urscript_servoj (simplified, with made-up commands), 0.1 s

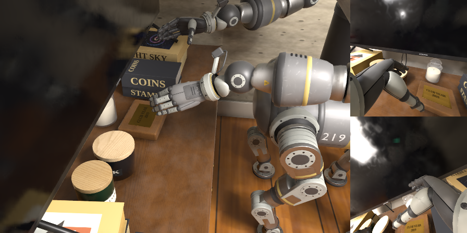R joints 15 23 -25 128 -5 -8 86, 530 -17 249, 35 90 -25, 94 -34 10, 81, tips 13 -10 103, 18 89 104, 3 90 105, -11 90 102, -24 88 86. L joints 0 15 -1 131 -6 -23 69, 514 188 171, 49 -51 -71, -80 -58 -14, 81, tips 12 9 104, 18 -88 105, 3 -88 106, -10 -88 102, -24 -86 87. Torso joints 47. Camera 402 858 643, 11 -78 -62, -99 -14 0
right: servoj([0.2533, 0.3931, -0.4327, 2.2408, -0.0880, -0.1343, 1.4928])
right: rq_move(0)
right: set_thumb([0.013, -0.010, 0.103])
right: set_index([0.018, 0.089, 0.104])
right: set_middle([0.003, 0.090, 0.105])
right: set_ring([-0.011, 0.090, 0.102])
right: set_little([-0.024, 0.088, 0.086])
left: servoj([0.0001, 0.2581, -0.0166, 2.2903, -0.0983, -0.3998, 1.2123])
left: rq_move(0)
left: set_thumb([0.012, 0.009, 0.104])
left: set_index([0.018, -0.088, 0.105])
left: set_middle([0.003, -0.088, 0.106])
left: set_ring([-0.010, -0.088, 0.102])
left: set_little([-0.024, -0.086, 0.087])
set_torso([0.047])

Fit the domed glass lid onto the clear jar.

right: servoj([0.2534, 0.3926, -0.4328, 2.2409, -0.0882, -0.1354, 1.4925])
left: servoj([-0.0960, 0.2715, 0.0177, 2.4019, -0.0917, -0.4900, 1.2062])
left: set_thumb([0.013, 0.010, 0.103])
left: set_middle([0.003, -0.089, 0.105])
left: set_little([-0.024, -0.087, 0.086])
